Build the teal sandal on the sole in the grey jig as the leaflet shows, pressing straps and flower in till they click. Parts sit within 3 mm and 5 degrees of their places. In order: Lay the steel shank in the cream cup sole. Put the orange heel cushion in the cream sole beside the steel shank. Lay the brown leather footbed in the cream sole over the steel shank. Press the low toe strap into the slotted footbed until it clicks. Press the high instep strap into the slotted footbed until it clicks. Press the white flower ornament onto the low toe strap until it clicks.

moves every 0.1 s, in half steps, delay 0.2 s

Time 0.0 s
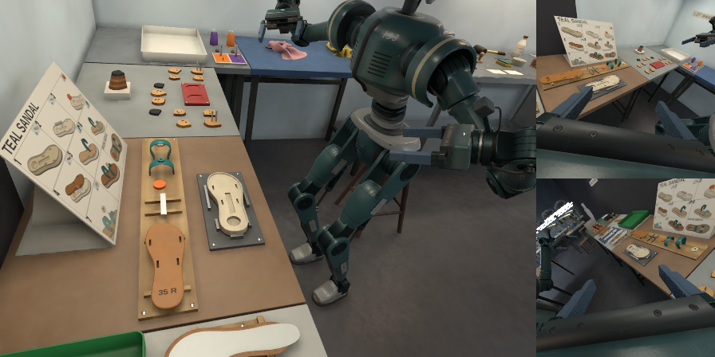C536 R515569536490539408406527522110e546588645 L575576402419535547550499587110e662600421

hold
R500506500 L500506500
R500520500e500520500 L500520500e500518500
R500536500e500536500 L500536500e500536500
R500542500e497542501 L500542500e498544499
R500536500e497538501 L500536500e499540497
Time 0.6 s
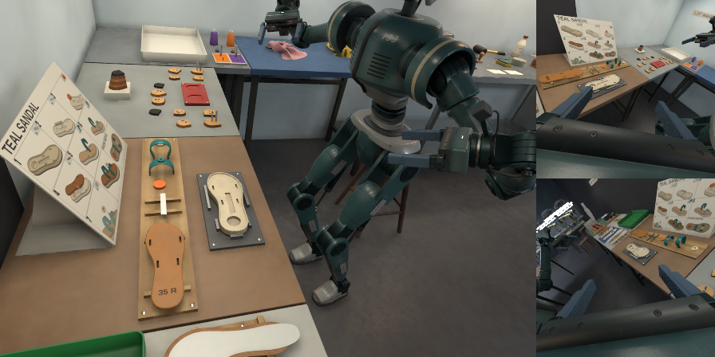C536 R515572536490539408406526522110e547590644 L575579402419535547550499587110e662602421

R500524500e497524501 L500524500e499526497
hold
hold
hold
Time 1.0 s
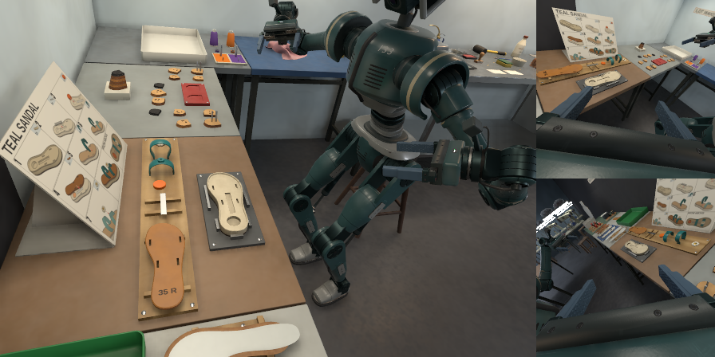C536 R515579536490539408406527522110e546598645 L575586402419535547550499587110e662610420

hold
L500502500
B501502499
B503505498
B505510496
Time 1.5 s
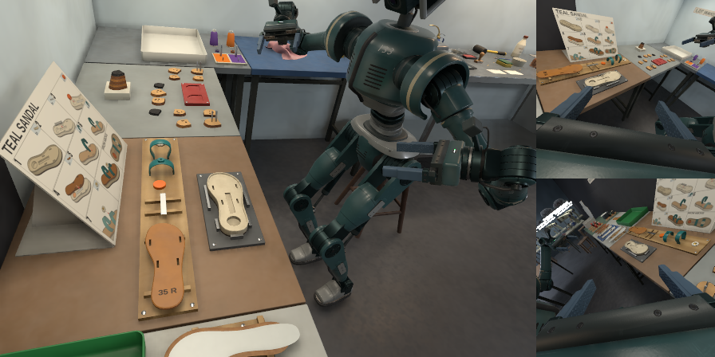C536 R515578536490539408406527522110e546597645 L575586402419535547550499587110e662610420

B507514494
B508518492
B510522491
B512526490
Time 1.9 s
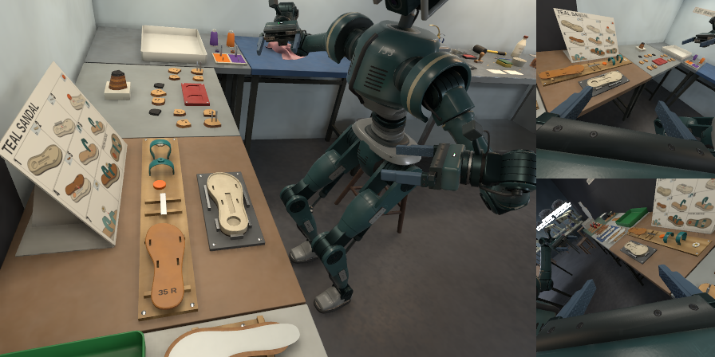C536 R515578532488539409406527523110e548598639 L572586397420535549551499586110e660610413

B514529488
B515531487
B517533485
B518535485
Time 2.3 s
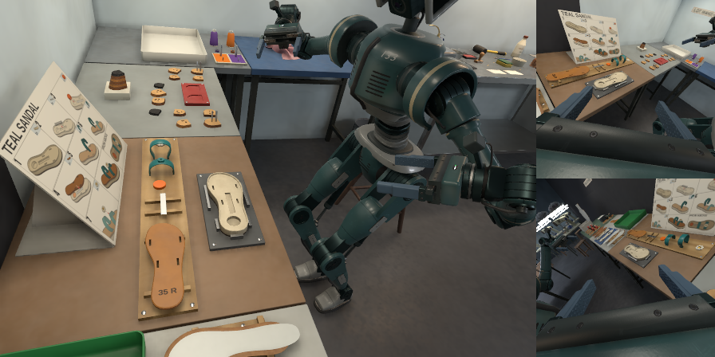C536 R515578522485539409407527527110e551598628 L567586385422535551554499584110e655610399

B519538484
B519539484
B519539483
B519539483
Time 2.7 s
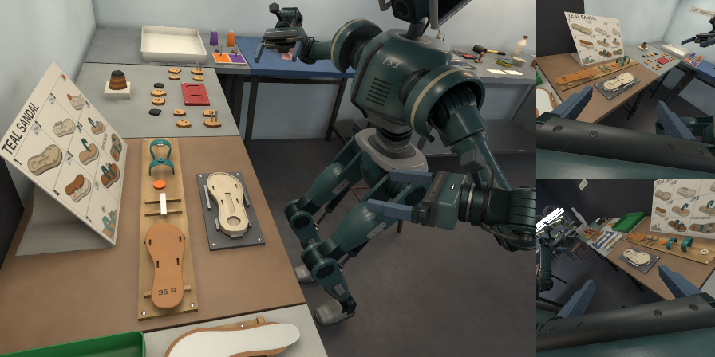C536 R513579511481539410408527530110e553598618 L560586372424535554558499582110e650610385

B519539483
B519539484
B518537485
B517535486
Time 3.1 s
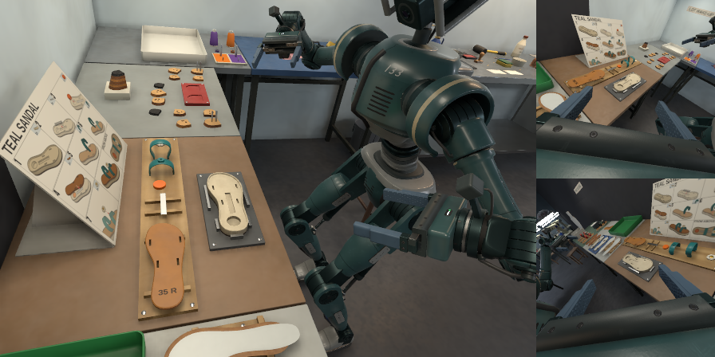C536 R511578496476539411410526535110e558598599 L550586355427535559562499578110e640610360

B516533486
B515530487
B513527488
B512523490
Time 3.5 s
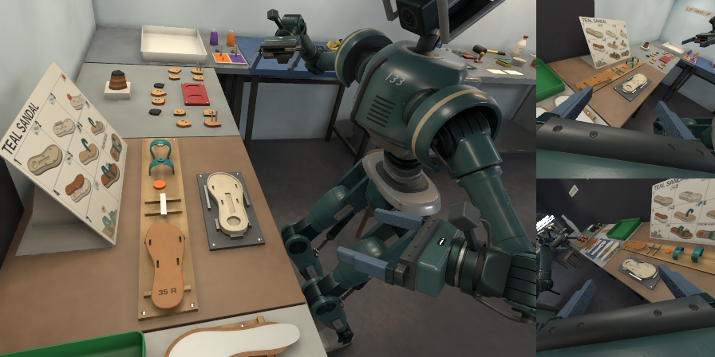C536 R509578484473539412412526539110e559598585 L542586342429535561565499576110e632610344

B510520492
B508516493
B506513494
B504508496
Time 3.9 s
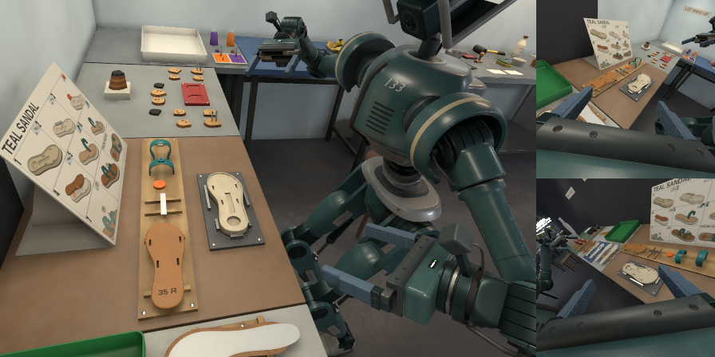C536 R507579477471539413413527541110e560598577 L537586334431535563567499574110e627610333

hold
hold
hold
hold
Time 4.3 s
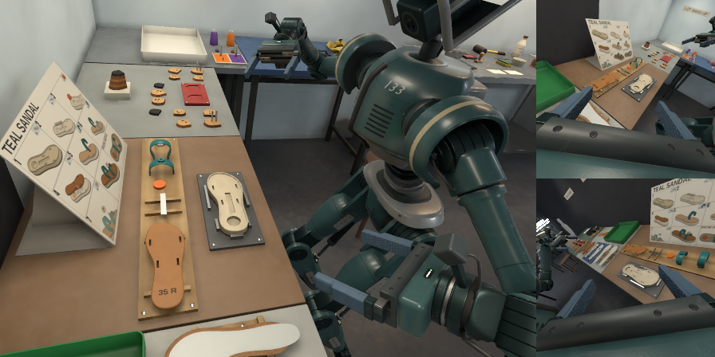C536 R507579476470539413413527542110e561598575 L535586332431535564568499574110e625610331

hold
R485512483503504499488 L481512510498504499476
R472524468504510500500 L464522521496508499500
R469526464506512500500 L458526520494510498500
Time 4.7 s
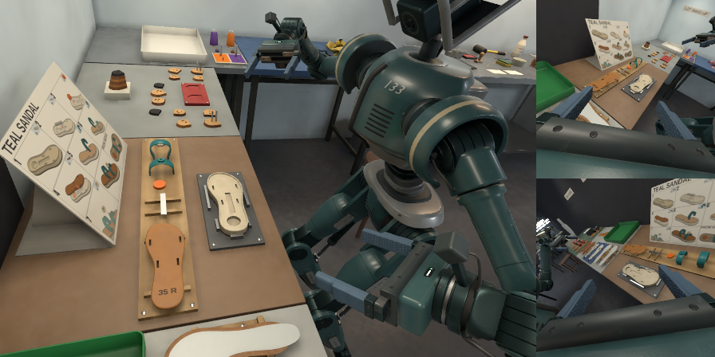C536 R507579476470539413413527542110e561598575 L535586332431535564568499574110e625610331

R475522471504510501500e476438508 L464522516494508498500
R476520478504510501500e467486492 L468520516496508499500
R475522475503508499500e455532476 L468520518497508497500
R472524472504508500500 L466520517497508497500
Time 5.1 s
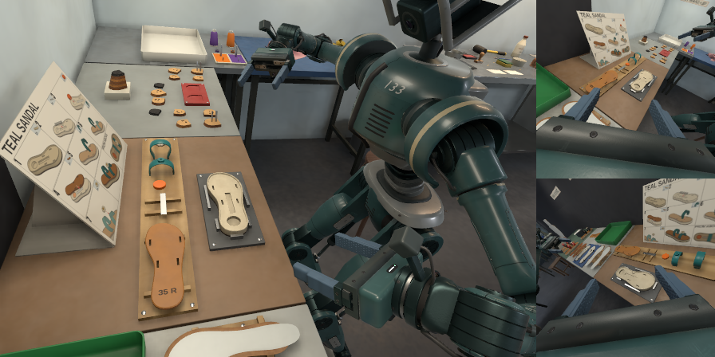C536 R500584468463542417417525550098e554584577 L526592337437539567573500568086e621606327

R461536457507514498500 L449532526493512497500
R449548444509520499500 L431544535491518496500
R446548439509520499500 L424546535491518495500
R452544445509520499500 L434542528493514495500
